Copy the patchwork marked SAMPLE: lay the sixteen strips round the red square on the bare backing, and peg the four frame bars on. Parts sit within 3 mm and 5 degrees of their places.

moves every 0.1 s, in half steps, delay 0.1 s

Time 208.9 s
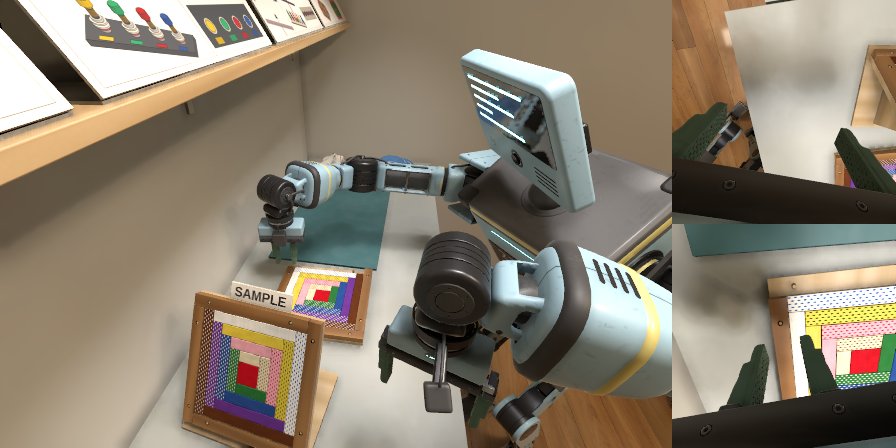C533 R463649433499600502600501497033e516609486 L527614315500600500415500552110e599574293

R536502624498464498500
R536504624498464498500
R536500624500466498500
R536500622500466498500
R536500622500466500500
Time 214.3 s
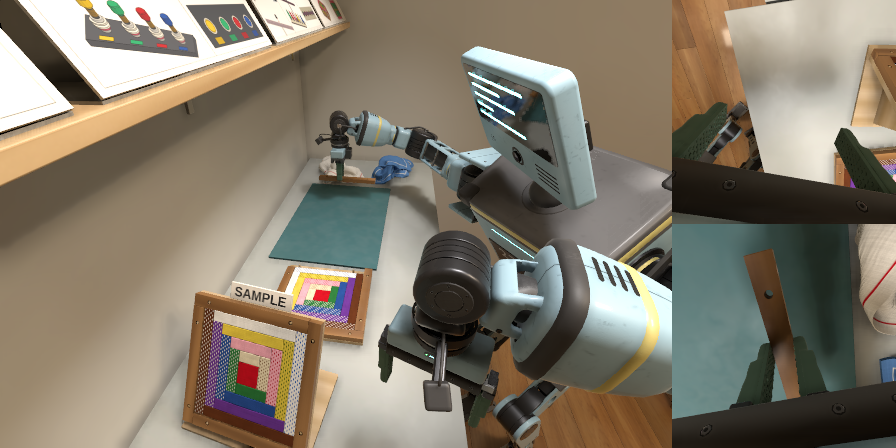C533 R499646547500600501521499598021e574611548 L527614315500600500415500552110e600574293

R474502373
R474502375
R474500375
R474500375
R474500375
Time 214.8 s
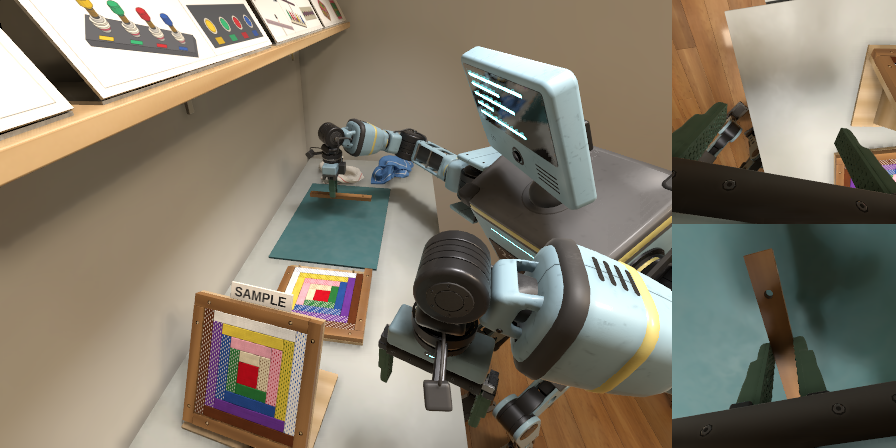C533 R492647512500600501521499598021e561611542 L527614315500600500415500552110e600574293

R474500373500498500500
R474500375e426496454
R474498375e427492446
R474498375
R476500375498498500500
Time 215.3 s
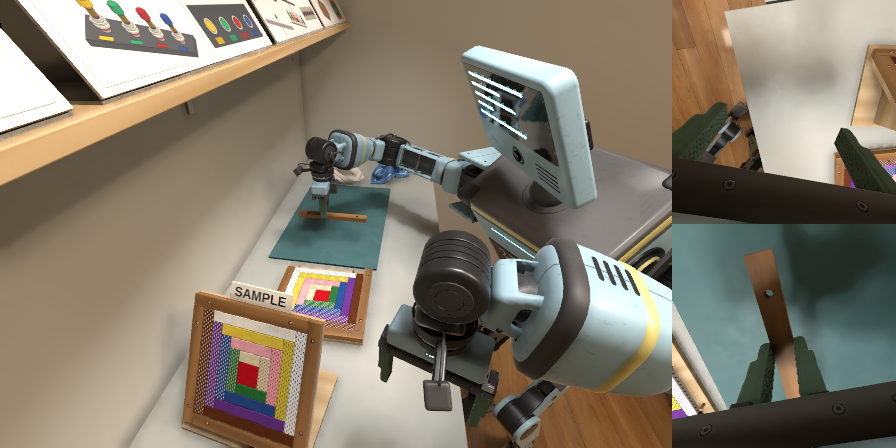C533 R486647481500600501520499598021e545610532 L527614315500600500415500552110e600573293

R474500375
R474500375
R476500377e440492413
R476500381e447488407
R477498391500498502500
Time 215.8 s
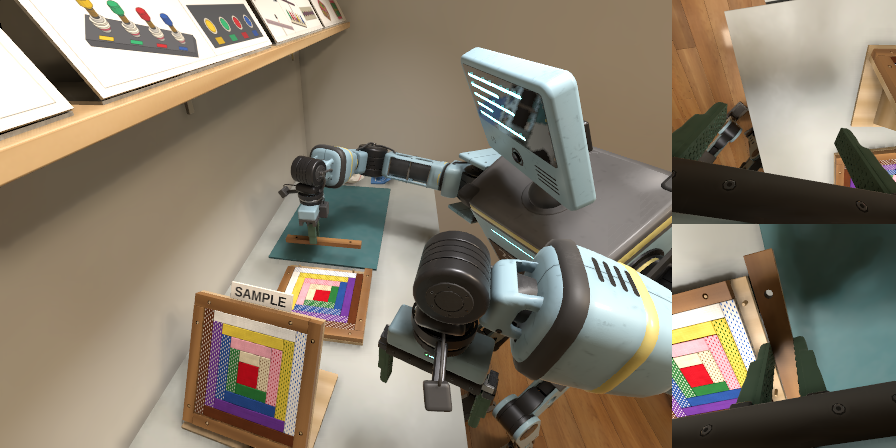C533 R480647447500600500519500598021e526610510 L527614315500600500415500552110e599574293

R484498419
R492502452
R495500478
hold
hold
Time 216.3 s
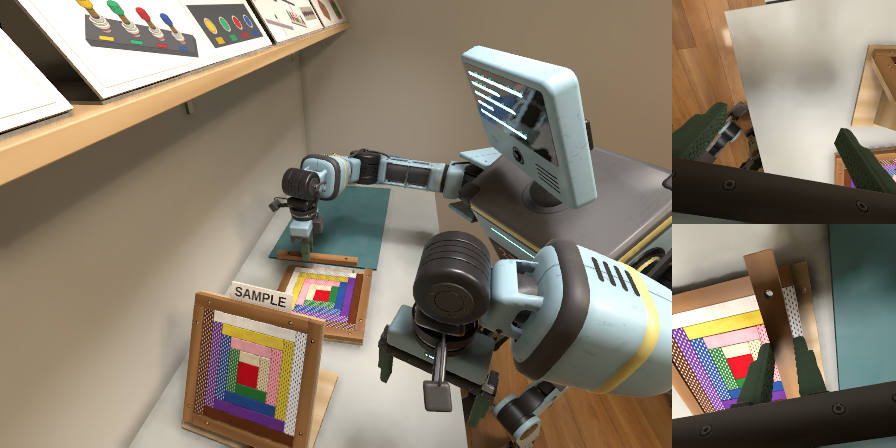C533 R476647432500600500518500598021e519608494 L527614315500600500415500552110e600574293

hold
R506508506510500498500
R509518514520502495500e497492488
R513524517524502495500e497478486
R513522517524500495500e497476484
R513522517526500495500e495480478
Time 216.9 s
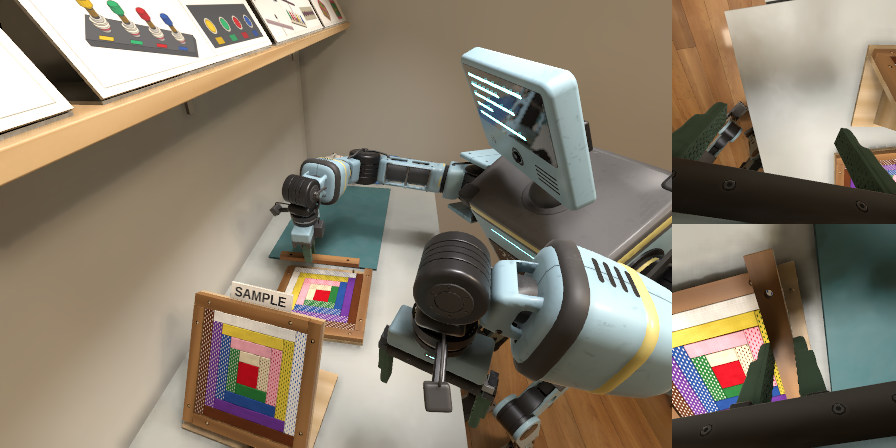C533 R479651435502599514519486597021e518605491 L527614315500600500415500552110e600574293

R513524519526500493500e497482480
R511522517522500493500e497480480
R509516512518500497500e499478484
R506514506512500499500e499484486
R502510502e498492492
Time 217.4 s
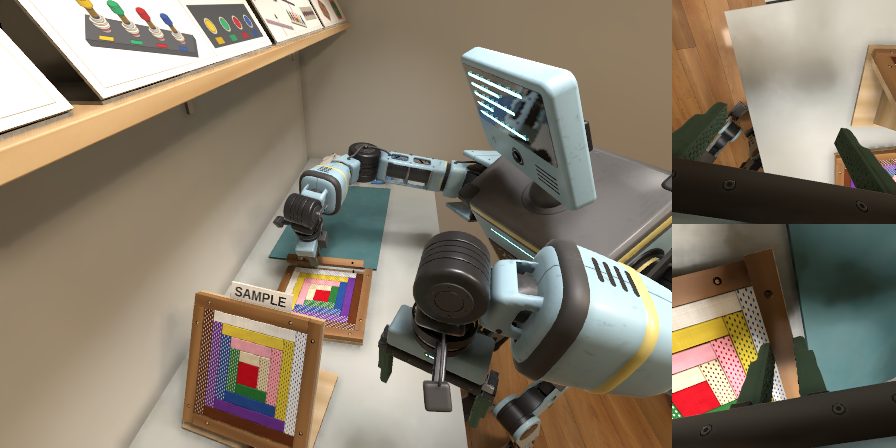C533 R481656439506594533518466592021e518601487 L527614315500600500415500552110e599574293

R500508500e500494498
R500506500e500494500
R500504498e502490498 Le500500500
Re502490498
hold
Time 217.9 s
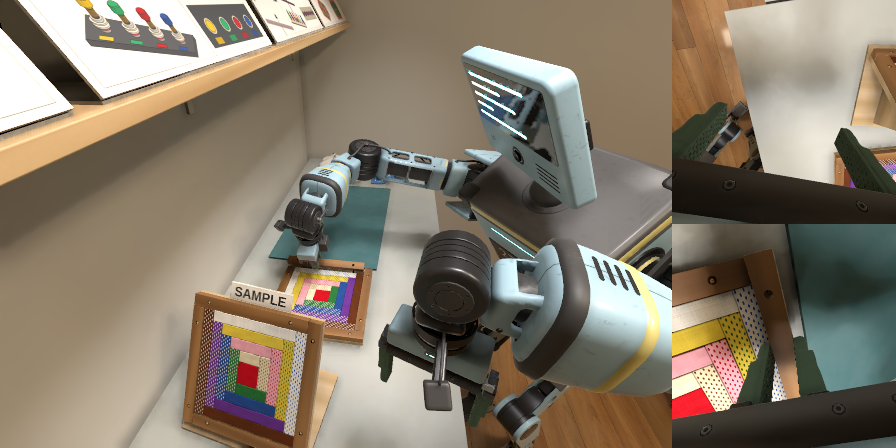C533 R482658439506593535518464592021e518599486 L527614315500600500415500552110e600574293

hold
hold
hold
R500504502
R500508504498498498500
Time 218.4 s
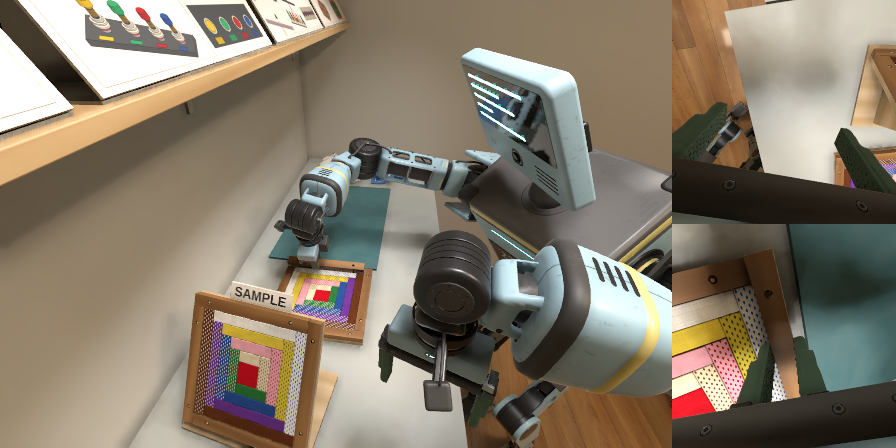C533 R482658439506593535518464592021e518598486 L527614315500600500415500552110e599574293

R500508502
R500506500
hold
R500502498
hold
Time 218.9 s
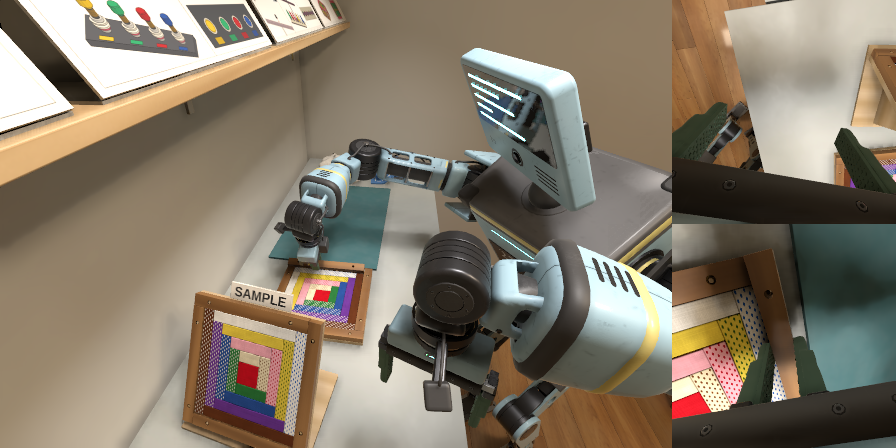C533 R482660439507594534517465592021e518599486 L527614315500600500415500552110e599574293

R500500498500502500500
R500500498496502502500
R500500500488500503500
R500500502482500503500
R500500502478500505500
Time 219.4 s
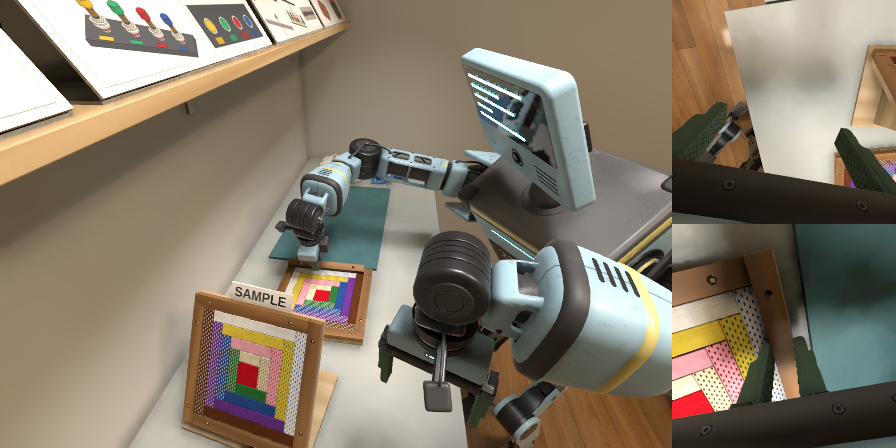C533 R482660439506596529518471594021e518599488 L527614315500600500415500552110e599574293

R500502502474500505500
R500504502470498505500
R500504504470498505500
R500504502476500505500
R500502502486500503500
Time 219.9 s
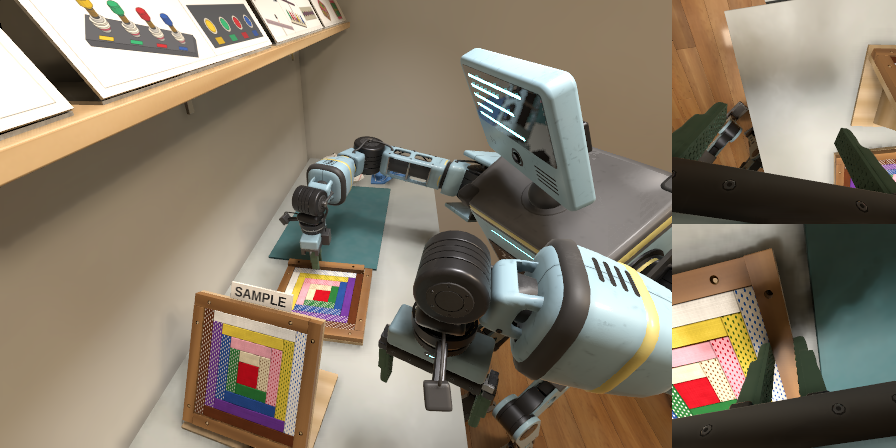C533 R482661440501600502518498598021e523603504 L527613315500600500415500552110e599574293

hold
R500500500
hold
hold
R500504500500502500500
R500506500
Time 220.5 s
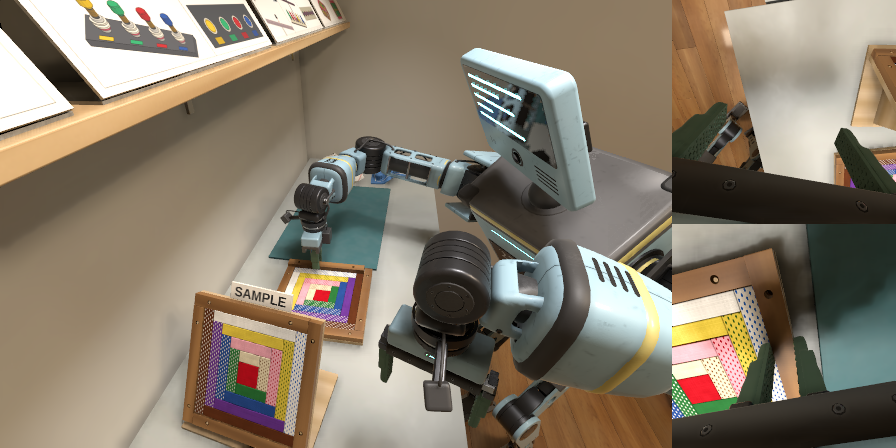C533 R482661440500600500518500598021e524603505 L527614315500600500415500552110e599574293

R500506500502502502500
R500504500
R500502500500500502500
R498502500500500502500
hold
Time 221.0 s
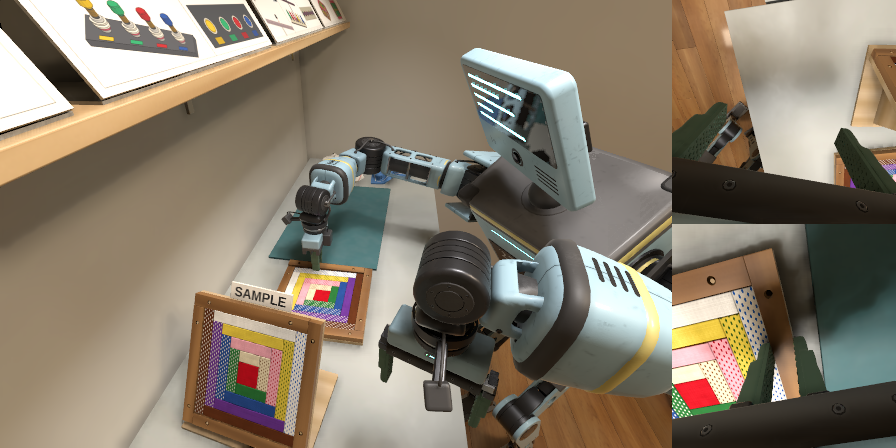C533 R482662440499600500519500598021e524603505 L527614315500600500415500552110e599574293

hold
R500500500500500502510
R500500500500500502506
hold
hold
hold
